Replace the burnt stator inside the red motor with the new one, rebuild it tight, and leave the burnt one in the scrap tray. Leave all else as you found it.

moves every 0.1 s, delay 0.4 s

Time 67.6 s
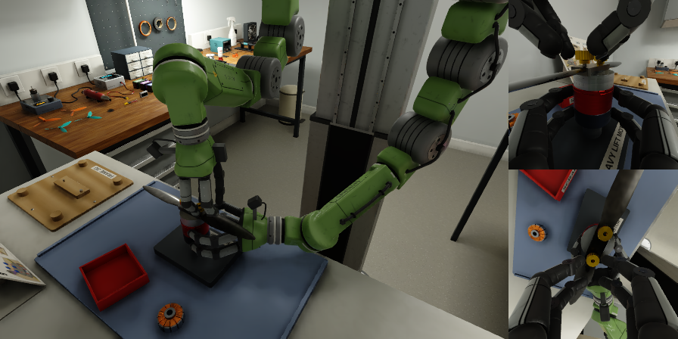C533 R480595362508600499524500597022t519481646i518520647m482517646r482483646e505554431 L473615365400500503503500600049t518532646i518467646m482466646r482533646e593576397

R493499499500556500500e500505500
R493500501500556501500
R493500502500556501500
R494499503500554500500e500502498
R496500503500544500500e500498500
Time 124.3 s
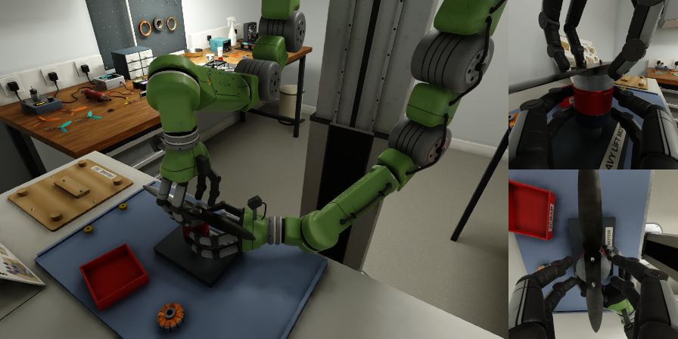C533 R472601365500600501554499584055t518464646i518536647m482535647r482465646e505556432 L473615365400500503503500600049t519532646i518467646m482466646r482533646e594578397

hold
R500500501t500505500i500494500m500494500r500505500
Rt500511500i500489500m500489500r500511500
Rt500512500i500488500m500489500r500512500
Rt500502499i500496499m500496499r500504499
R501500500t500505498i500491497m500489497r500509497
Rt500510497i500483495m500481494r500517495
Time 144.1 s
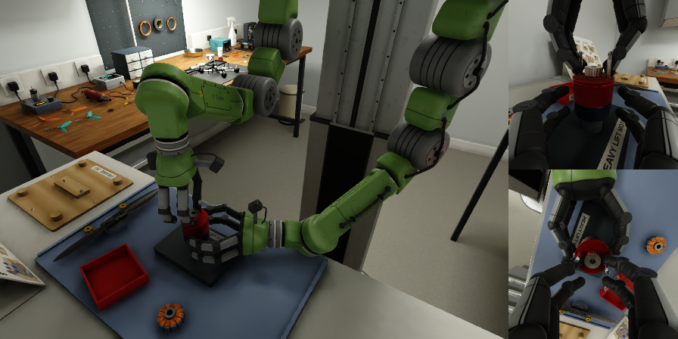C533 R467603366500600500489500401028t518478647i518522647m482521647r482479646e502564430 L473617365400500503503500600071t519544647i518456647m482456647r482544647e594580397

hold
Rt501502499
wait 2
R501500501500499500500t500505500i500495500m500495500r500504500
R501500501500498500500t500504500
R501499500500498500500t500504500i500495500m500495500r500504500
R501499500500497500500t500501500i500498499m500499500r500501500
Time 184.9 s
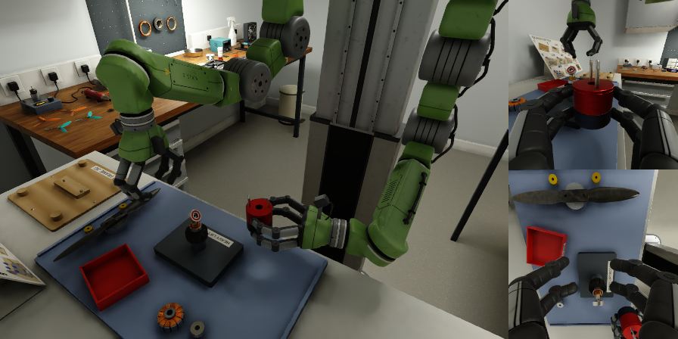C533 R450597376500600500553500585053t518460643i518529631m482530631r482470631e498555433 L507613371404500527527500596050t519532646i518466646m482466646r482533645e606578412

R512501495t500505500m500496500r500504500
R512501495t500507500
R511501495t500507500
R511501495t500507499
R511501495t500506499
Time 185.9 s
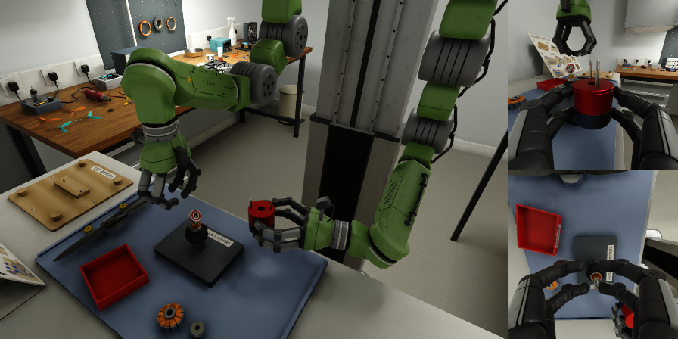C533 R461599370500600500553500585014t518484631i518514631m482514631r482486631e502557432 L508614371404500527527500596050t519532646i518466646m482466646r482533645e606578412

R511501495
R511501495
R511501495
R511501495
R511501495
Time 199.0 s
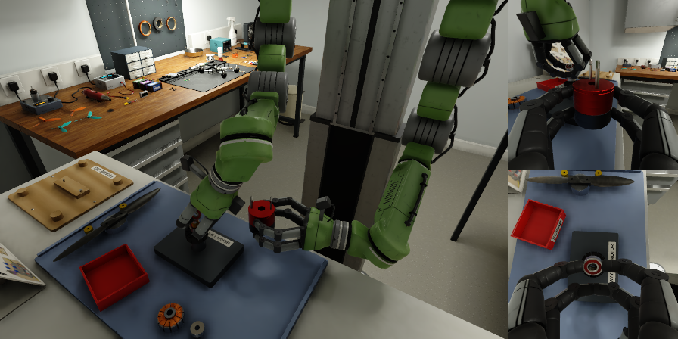C533 R475609364460589521547500588018t517483631i518517629m482505629r482495629e511560426 L508614371404500527527500596050t519532646i518466646m482466646r482533645e606578412

R501496501t502523482i499468479m500471474r500528475
R501491500499500500500t502520485i499472484m500475480r500525480
R502490497499500499500t502516488i499477489m500479485r500520485
R503492491499501498500t502512492i499482492m500484490r500515490
R508498480497501495500t502509493i499484492m500487492r500512492
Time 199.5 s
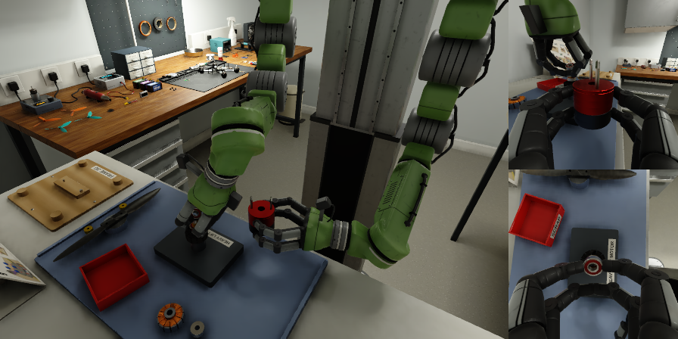C533 R475609364465592519547500588017t517483631i518517629m482505629r482495629e510560427 L508614371404500527527500596050t519532646i518466646m482466646r482533645e606578412

R512504468495502492500t502508495i499485492m500489493r500511494
R514510461495502491500t500507496i499486493m500490494r500509495
R516513457494502490500t500507497i499488493m500491495
R517516457493502490500t500507497i499489494m500492495r500508495
R516519458492502490500t500507497i499489494r500507496
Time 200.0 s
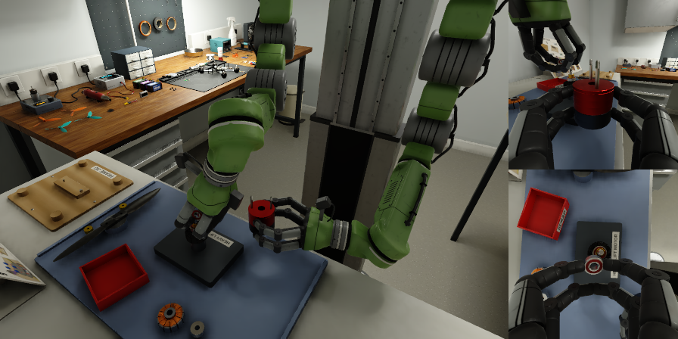C533 R478606357470594516548500588019t519484629i518519632m482505630r482495629e510558424 L508614372404500527527500596050t519532646i518466646m482466646r482533645e606578412

R516522460492502490500i499490495m500492495
R515525462493502490500t500507497i499490495m500493496
R512530467493501492500t500506497i499490495
R509532474494501494500i499490495
R506529485496501496500i499490495r500506496
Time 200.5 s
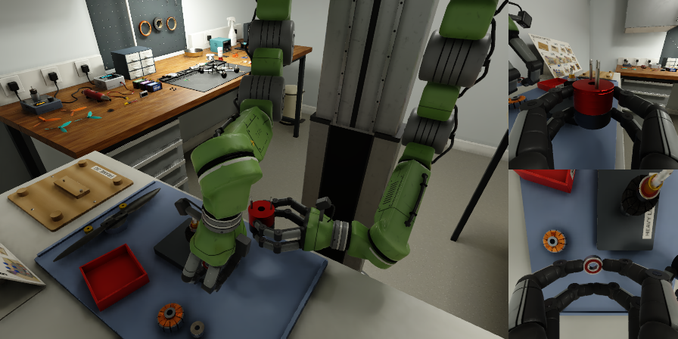C533 R487615334488599508551499586020t519482630i518518632m482506630r482495630e507557407 L508614371404500527527500596050t519532646i518466646m482466646r482533645e606578412

R503522494i499490495
R501516500498500499500i499490495
R500510502i499490495
Rt500506498i499490495
R500501501 Lt500460483i499556466m499556467r499446473
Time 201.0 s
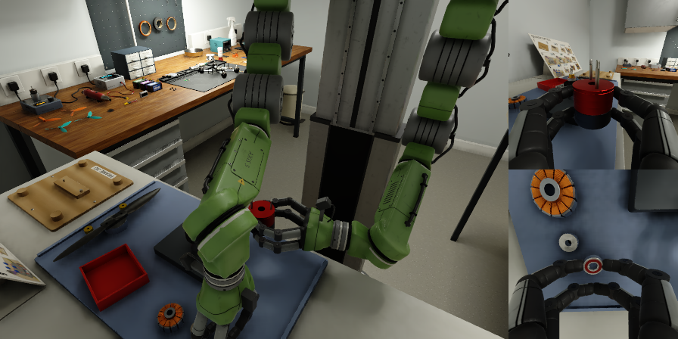C533 R493631320500600501553499585020t519482630i518518632m482506630r482495630e505553394 L508614371404500527527500596050t519532646i518466646m482466646r482533645e606578412

Ri499491496
hold
Rt500504498i499493497m500495497r500505497
R500500501500501500500t500501499i500497499m500498499r500502499
R500500501500502500500t500499500i500500501m500501500r500499500
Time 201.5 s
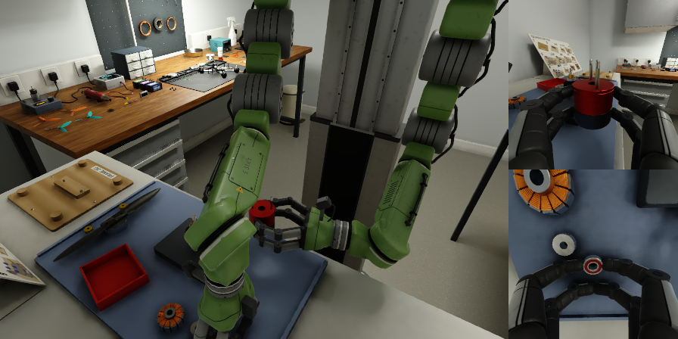C533 R493634320500600500553500585020t519482631i518518631m482506630r482494630e505552394 L508614372404500527527500596050t519532646i518467646m482466646r482533645e606578412

R500500501500503500500t500499500i500501500m500501500r500499500
R500499501499503500500t500498500i500502500m500502500r500498500
R500494501t500498500i500503500m500502500r500498500
R500486502t500495500i500506500m500507500r500493500
R498477508i500506500m500513500r500488500
R495470515t500499500i500503500r500489500
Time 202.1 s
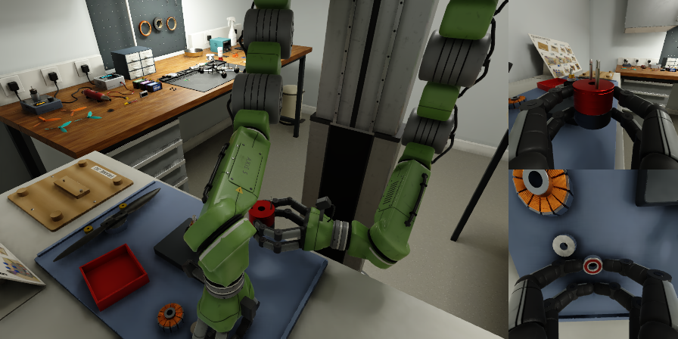C533 R492634320500600500556500583023t519481631i518519631m482507631r482493630e505552393 L508614371404500527527500596050t519532646i518467646m482467646r482533645e606578412

R491467525501499500500t499502500i500499500
R488467534i500496499
R486471541501499500500
R485474543t500501500i500497500
R484476544501499500500
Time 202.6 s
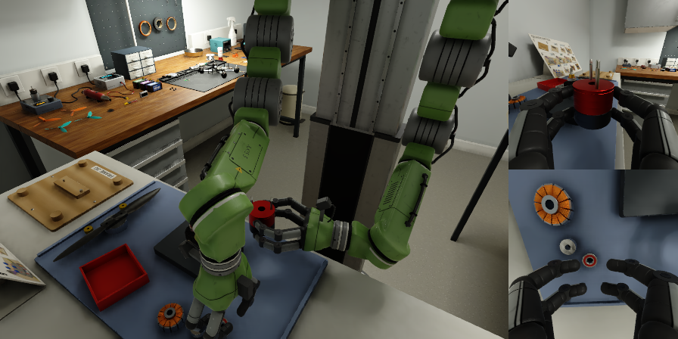C533 R491624323500600499556501583033t519476631i518525631m482519630r482482630e505556399 L508614371404500527527500596050t519532646i518467646m482467646r482533645e606578412

R484478545501498500500
R484482546
R484487545
R487498536501499500500
R491509525
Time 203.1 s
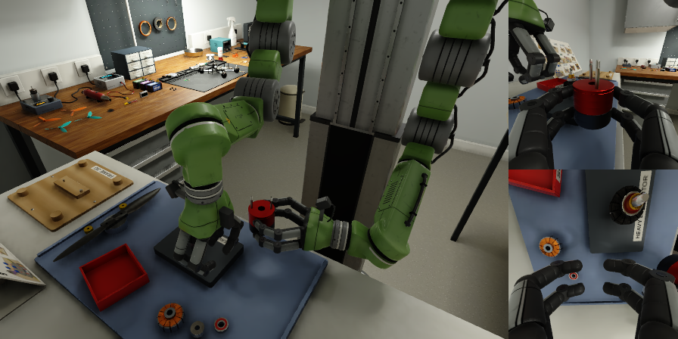C533 R483609345500600499555501584026t518479631i518521631m482521631r482480630e504561416 L508614371404500527527500596050t519532646i518467646m482467646r482533645e606578412

R496515513
R499517504
R500515500
R501510501
R501504501
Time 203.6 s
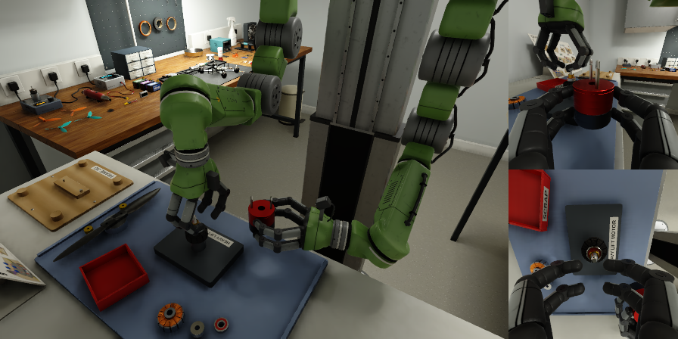C533 R475608363500600499553501585026t518479631i518521631m482521631r482480630e505563431 L508614372404500527527500596050t519532646i518467646m482467646r482533645e606578412

hold
hold
hold
Rt500503500i500497500m500497500r500502500
Rt500505500i500495500m500495500r500505500
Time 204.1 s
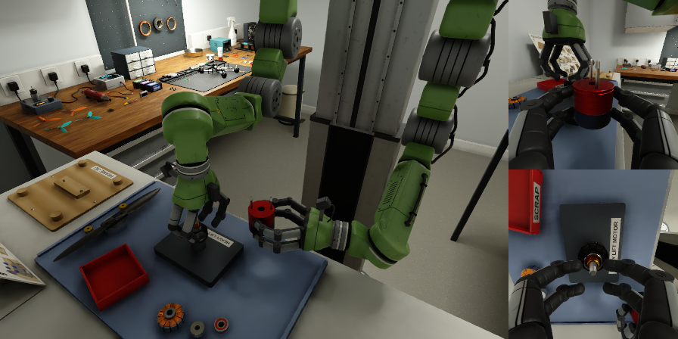C533 R475613363500600499553500585026t518479631i518521631m482521631r482480630e506566433 L508614371404500527527500596050t519532646i518467646m482467646r482533645e606578412

Ri500495500
Rt500503500i500495500m500495500r500505500
Rt500503500i500500499m500495500r500505500
R500500501i500500499m500495500r500505500
Rt500503500m500495500r500505500
Rt500499500m500495500r500505500
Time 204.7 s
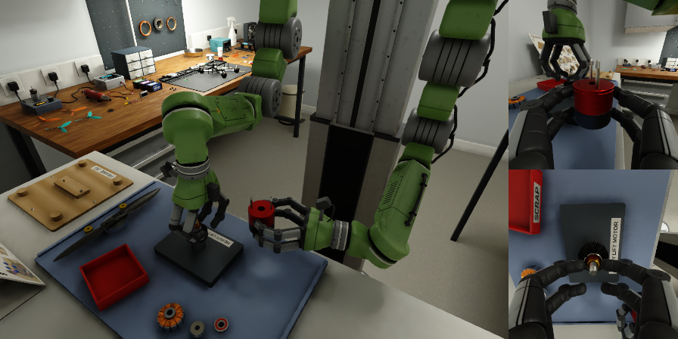C533 R475613363500600500553500585019t518483630i518518631m482517631r482483630e506566433 L508614371404500527527500596050t519532646i518467646m482467646r482533645e606578412

Rt500498500m500495500r500505500
Rm500495500r500505500
Rt500500501m500497500r500502500
Rt500503499i500496498m500497498r500502498
Rt500505499i500494498m500495497r500504497
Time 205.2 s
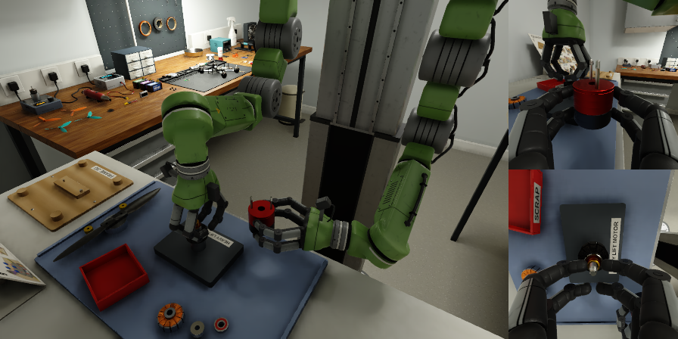C533 R475613363500600499553501585016t518486631i518518631m482510631r482490630e506566433 L508614371404500527527500596050t519532646i518467646m482467646r482533645e606578412

Rt500504498
Ri500493498r500504498
hold
hold
R501495501
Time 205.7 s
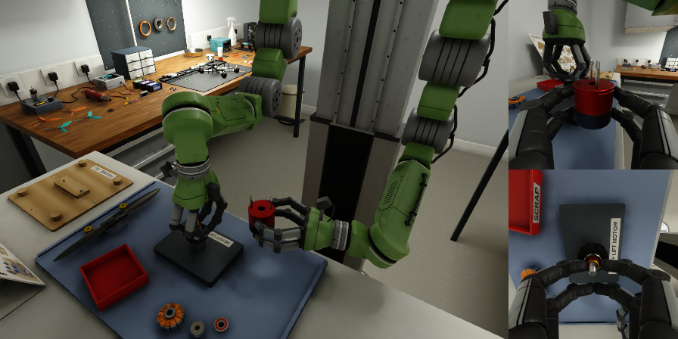C533 R475614363500600499553500585015t518486630i518518630m482506630r482493630e506566433 L508614371404500527527500596050t519532646i518467646m482467646r482533645e606578412

R501491500
R501491501t500504498r500505498
R500495501501500500500m500495498
R500498501
hold
R501498501
R501494501
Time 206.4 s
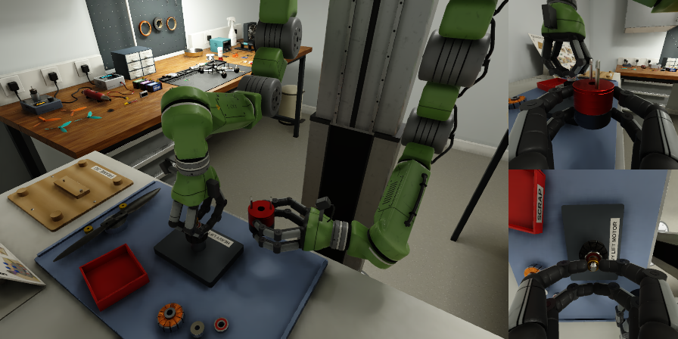C533 R475611363500600499553500585011t518487630i518514630m482506630r482494630e506565432 L508614371404500527527500596050t519532646i518467646m482467646r482533645e606578412

R501491501
R501490501
R500489501
R500490501
R500491501
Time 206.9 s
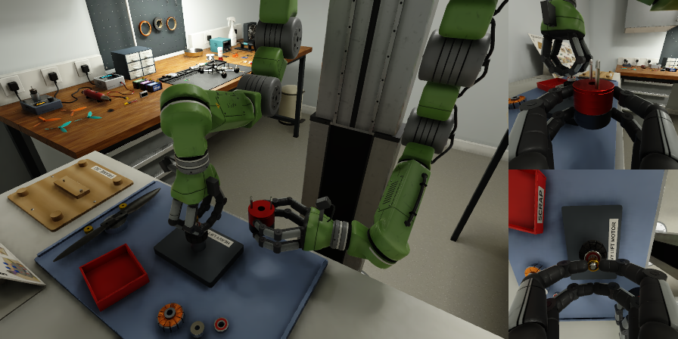C533 R475610363500600500553500585011t518487630i518514630m482506630r482494630e506564432 L508614371404500527527500596050t519532646i518467646m482467646r482533645e606578412

hold
hold
hold
hold
R495496507
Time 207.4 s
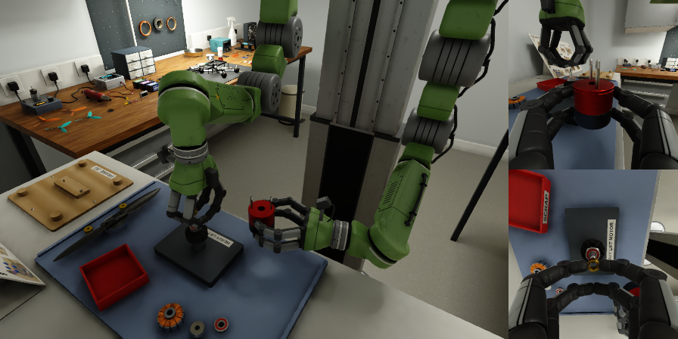C533 R475605363500600500553500585011t518487630i518514630m482506630r482494630e505562431 L508614371404500527527500596050t519532646i518467646m482467646r482533645e606578412

R486493514499500500500
R475499524
R467508532
R463516536
R463522536
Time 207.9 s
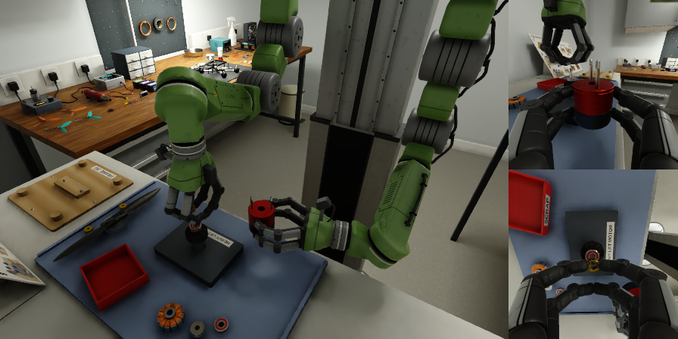C533 R473603365500600500553500585011t518487630i518514630m482506630r482494630e505562432 L508614371404500527527500596050t519532646i518467646m482467646r482533645e606578412

R465527534
R467530532
R470535528
R475538524
R484535516
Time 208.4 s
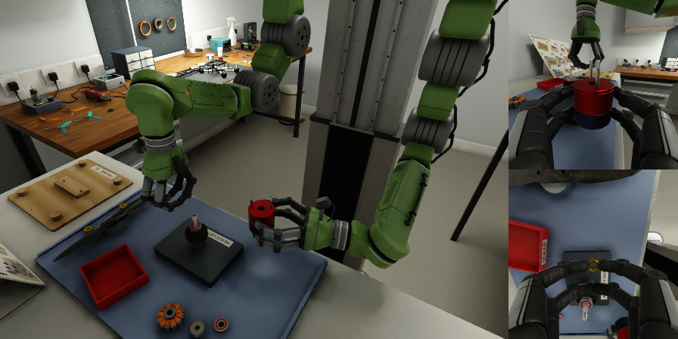C533 R455611381501600499553500585011t518487630i518514630m482506630r482494630e503564439 L508614372404500527527500596050t519532646i518467646m482467646r482533645e606578412

R493529508
R499520503
R501512501
R501505500
hold
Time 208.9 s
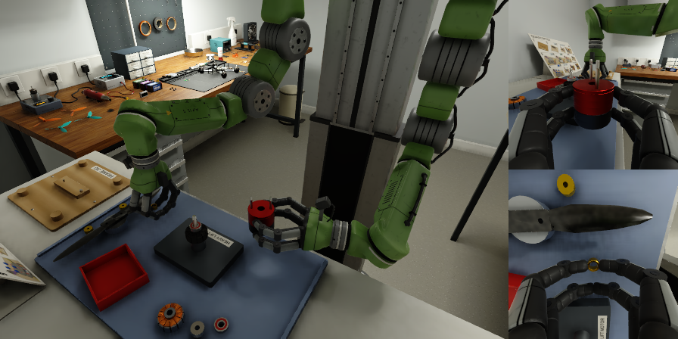C533 R441629393501600500553500585011t518487630i518514630m482506630r482494630e501569442 L508614371404500527527500596050t519532646i518467646m482467646r482533645e606578412

hold
hold
R501499500500501500500t500502499i500498499m500498499r500502499
R501499500500502500500t500499500i500499500m500499500r500501500
R501499500500502500500i500501500m500501500r500499500
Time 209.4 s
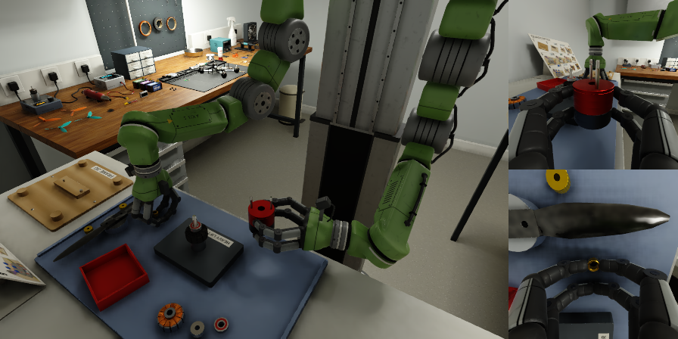C533 R441634393500600500553500585011t518487630i518514630m482506630r482494630e501570442 L508614371404500527527500596050t519532646i518467646m482467646r482533645e606578412

R501498500500502500500t500498500i500502500m500502500r500498500
R501492501500502500500t500498500i500503500m500502500r500498500
R501484500t500497500i500503500m500503500r500497500
R504474498t500492500i500508500m500512500r500488500
R508466494t500490500i500510500m500516500r500485500
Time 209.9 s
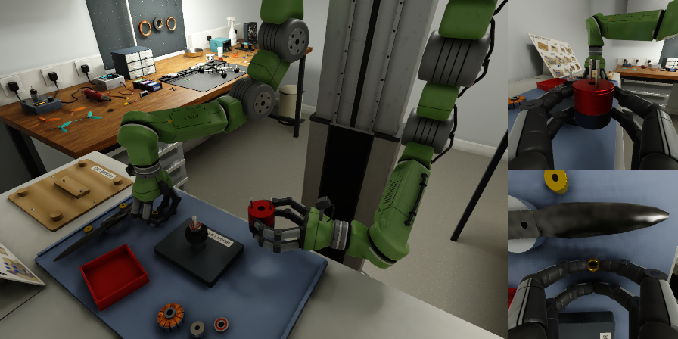C533 R441634393500600500555500583014t518486630i518515630m482507631r482493631e501570442 L508614371404500527527500596050t519532646i518467646m482467646r482533645e606578412

R516460486500499500500t500494500i500507500r500487500
R525459478i500503500
R532464472500499500500i500499500
R536471468
R539478465500499499500
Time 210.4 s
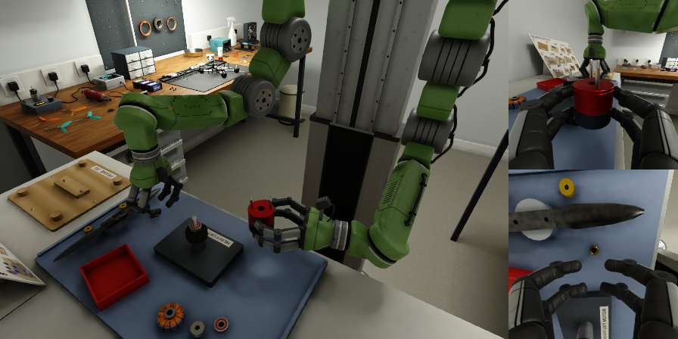C533 R443622391500600499557501583032t518476630i518524630m482519631r482481630e501568442 L508614372404500527527500596050t519532646i518467646m482467646r482533645e606578412

R540484465500498499500
R540491465
R537497468500499499500
R525508478500499499500
R512518490
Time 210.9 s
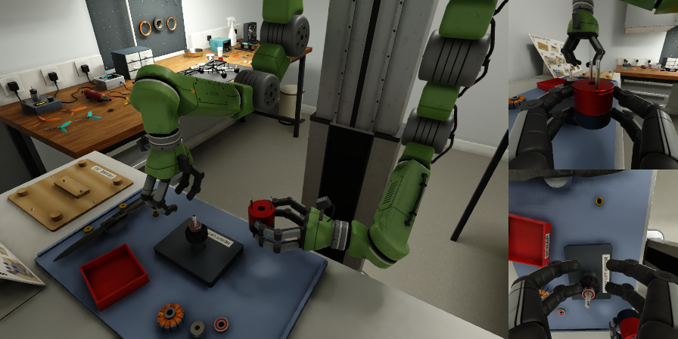C533 R462606375499600500555501584033t518476630i518525630m482524631r482476631e504563438 L508614371404500527527500596050t519532646i518467646m482467646r482533645e606578412

R504522497
R501522501499500500500
R500517502
R501511502
R501505501
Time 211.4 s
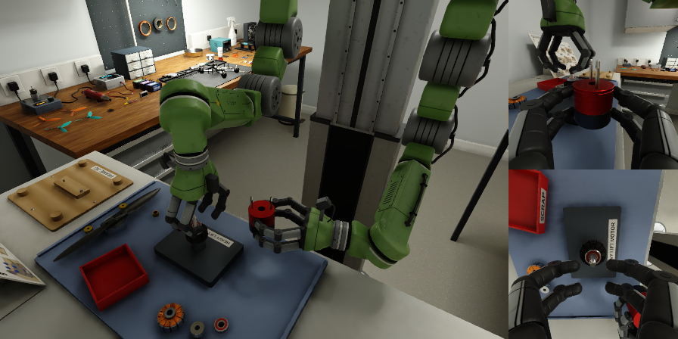C533 R475610363500600501553500585033t518476630i518525630m482524631r482476631e505564431 L508614371404500527527500596050t519532646i518467646m482467646r482533645e606578412

hold
R500499500
hold
hold
hold
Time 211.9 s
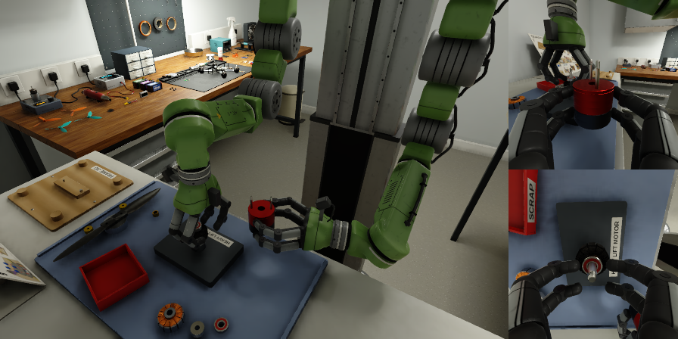C533 R476616363500600500553500585033t518476630i518525630m482524631r482476631e506567433 L508614371404500527527500596050t519532646i518467646m482467646r482533645e606578412

hold
R500500502
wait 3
Rt500506500i500495500m500495499r500505500
hold
Rm500495500r500505500
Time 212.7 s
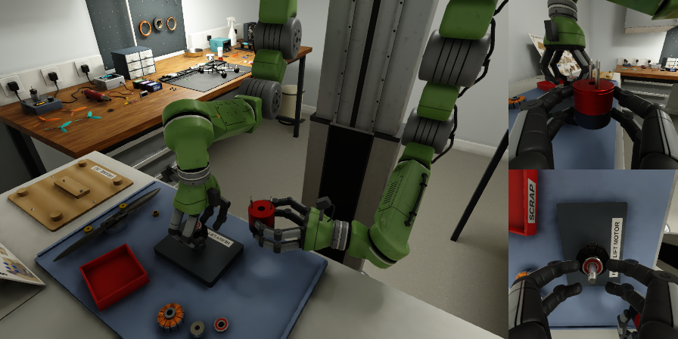C533 R475617363500600500553500585033t518476630i518525630m482524631r482476631e506567433 L508614371404500527527500596050t519532646i518467646m482467646r482533645e606578412

Rt500498500i500495500m500495500r500505500
Rt500497500i500495500m500495500r500505500
R501499501i500501500m500495500r500505500
Ri500501500m500495500r500505500
Rm500495500r500505500
Rm500495500r500505500
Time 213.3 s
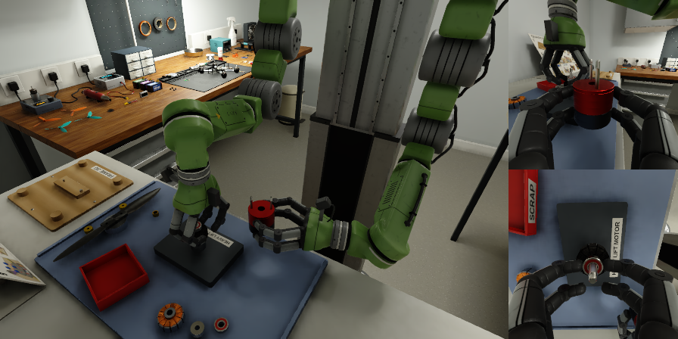C533 R475617363500600500553500585023t518480631i518520630m482519631r482481631e506567433 L508614371404500527527500596050t519532646i518467646m482467646r482533645e606578412

Rm500495500r500505500
Rm500495500r500505500
Rm500495500r500505500
Rt500503500m500498500r500502500
Rt500513495i500485492m500487491r500513491
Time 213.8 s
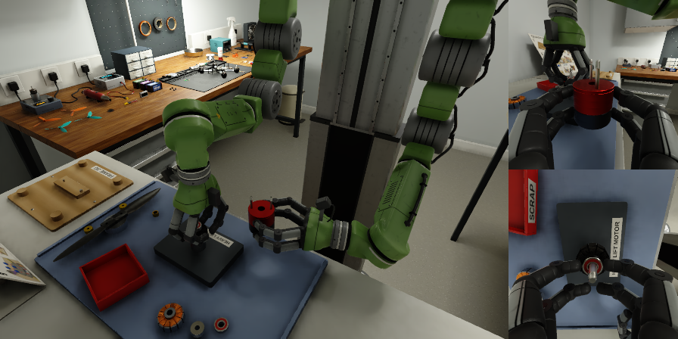C533 R475616363500600500553500585026t518478631i518520631m482511631r482489631e506567433 L508614371404500527527500596050t519532646i518467646m482467646r482533645e606578412

Rt500522488i500472482m500476479r500524479
Rt500525483i500466473m500469470r500531470
Ri500467474m500470471r500530471
Rt500524484i500467475m500470473r500530472
hold
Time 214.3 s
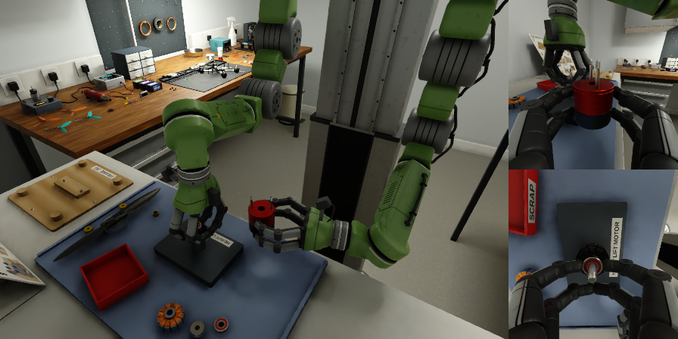C533 R475616363500600500553500585020t518482630i518518630m482506630r482494630e506567433 L508614371404500527527500596050t519532646i518467646m482467646r482533645e606578412

Rt499524483
hold
R500497501
R500494502t498523481m500470472
R500491502
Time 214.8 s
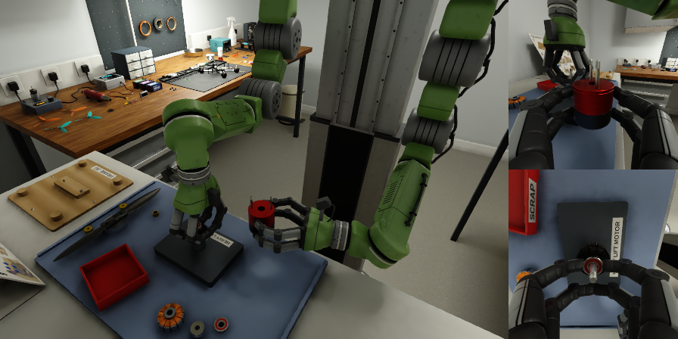C533 R475616363500600500553500585017t520484631i518517629m482505629r482495629e506567433 L508614371404500527527500596050t519532646i518467646m482467646r482533645e606578412

R500488501
R501486501t498524479
R501485501
R501486501
R501487501
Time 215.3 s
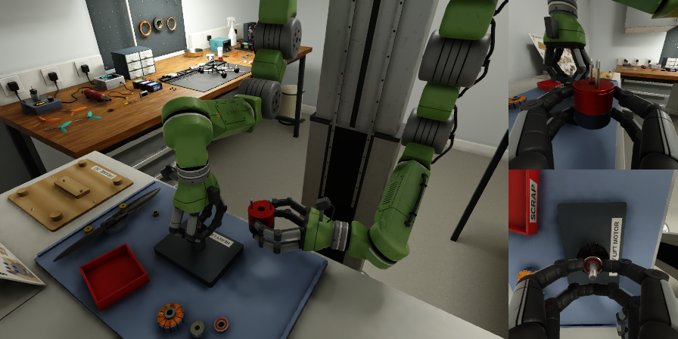C533 R475615363500600500553500585018t520483632i518517629m482505629r482495629e506567433 L508614371404500527527500596050t519532646i518467646m482467646r482533645e606579412

R500486501
Ri501466476
hold
Ri501466474
hold
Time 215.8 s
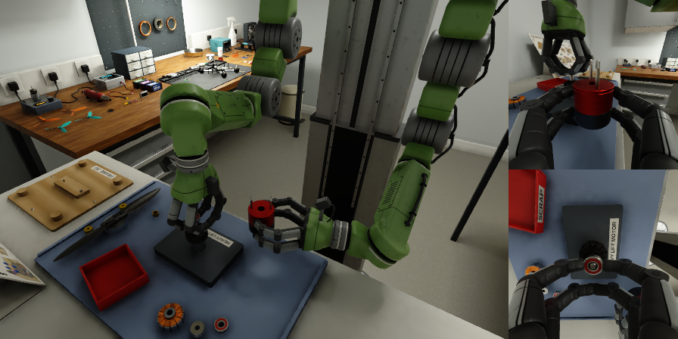C533 R475609363500600499553500585018t520483631i518517629m482505629r482495629e506565432 L508614371404500527527500596050t519532646i518467646m482467646r482533645e606578412

R501494501
R501491501
R500488501i501466473
R501487502i501466473
R502493503t498523481i502465473
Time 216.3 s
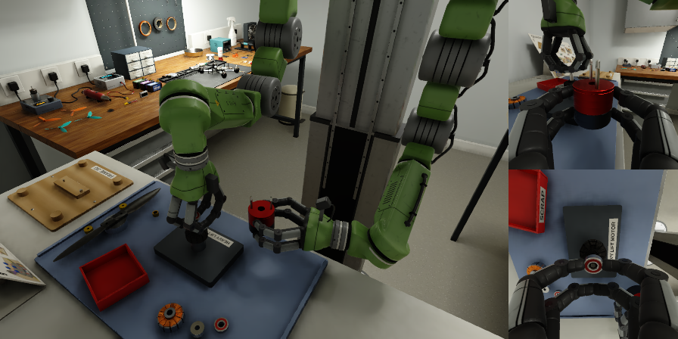C533 R475609363501600500553500585018t520484631i518517631m482505629r482495629e506564432 L508614371404500527527500596050t519532646i518467646m482467646r482533645e606578412

R501498501t499523482i502465473
R500500500i502465474
Ri502465473
Ri502465473
Ri502465473
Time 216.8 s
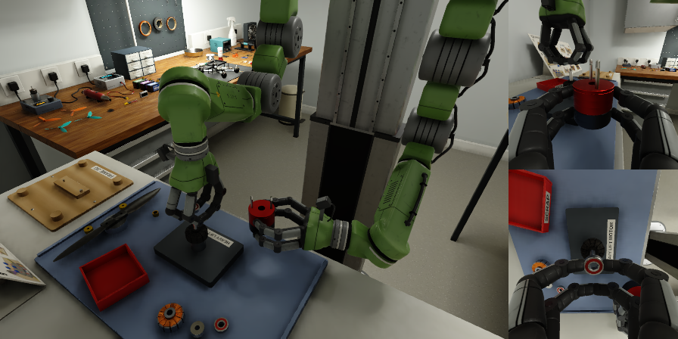C533 R475604363500600499553501585017t520484630i518518631m482505629r482495629e505562431 L508614372404500527527500596050t519532646i518467646m482467646r482533645e606578412

Rt500522483i502465473
R497497504t500520486i502469478m500473477r500527476
R490494508t500516489i502473483m500477482r500523482
R480496514t499513491i502479488m500482487r500519487
R470505521t498511493i502484492m500487492r500514492
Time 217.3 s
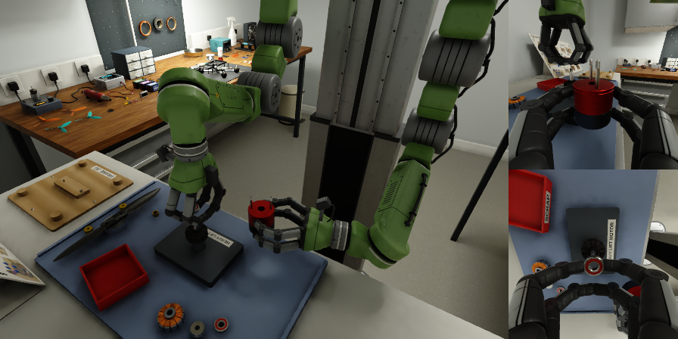C533 R475604363500600500553500585017t518484629i518518631m482505629r482495629e505562431 L508614371404500527527500596050t519532646i518467646m482467646r482533645e606578412

R464513526t499509494i503487494m500489494r500512493
R461519527t500508496i503488495m500491495r500510495
R463525526t500508496i503490495m500492495r500509495
R466531524t500507497i503490495m500492496r500508495
R472536520i503491496m500493496
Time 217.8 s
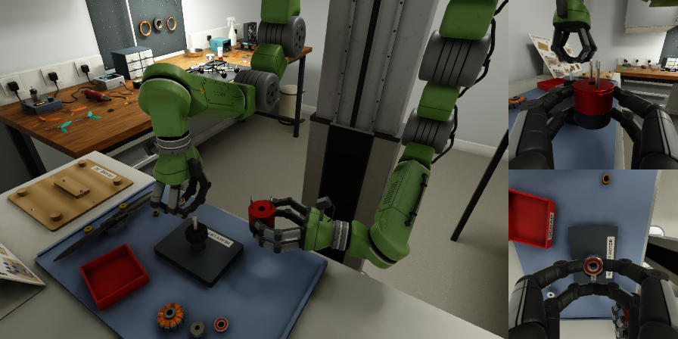C533 R465605370500600500553500585019t518483630i518518631m482505629r482495630e503562433 L508614371404500527527500596050t519532646i518467646m482467646r482533645e606578412

R479541515t500506497i503491496r500507496
R487539510i503491496m500494496
R494531505i503492496
R499521501i503492496m500494497r500506496
R501513500i503492496
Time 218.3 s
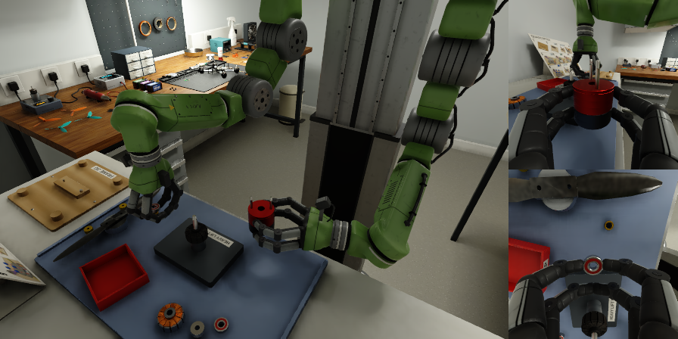C533 R446621382501600500553500585020t519482630i518518632m482505630r482495630e499567437 L508614371404500527527500596050t519532646i518467646m482467646r482533645e606578412

R501507500t500505498i503492496
Ri503492496
Ri503492497
Ri503492498
Ri503492498
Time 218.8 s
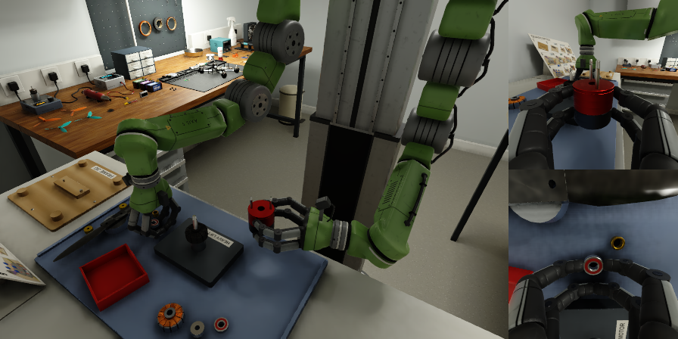C533 R443634383500600500553500585020t519483630i518519631m482506630r482494630e498570437 L508614371404500527527500596050t519532646i518467646m482467646r482533645e606578412

R500500500i503492498
Ri503492497
Ri503492497
R501500501i503492497
Ri503492497m500495497r500506497
R501500501500499500500t500502499i501496499m500497499r500503499
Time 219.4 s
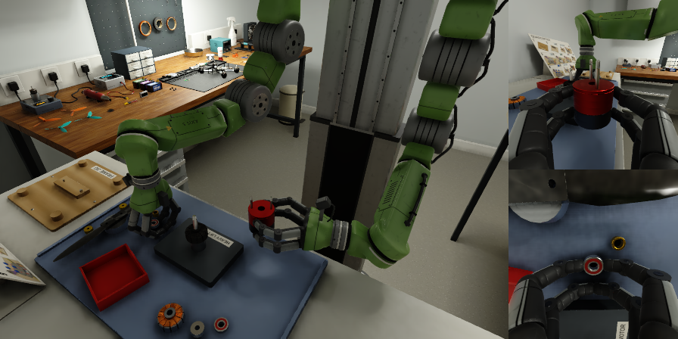C533 R443634383500600500553500585020t519482630i518519631m482506630r482494630e498570437 L508614372404500527527500596050t519532646i518467646m482467646r482533645e606578412

R502501501500498500500t500499500i500500501m500500501r500499500
R502501501500497500500i500501500m500501500r500498500
R502501502500497500500t500498500i500502500m500502499r500497500
R502496502t500498500i500503500m500503499r500497500 Lt500460484i499556465m499556466r499445473
R502489501t500496500i500505500m500504500r500496500
R502478499500498500500t500492500i500510500m500515501r500486500
R505468498500497500500t500494500i500508500m500516501r500485500 Li499555466m499555467r499445472
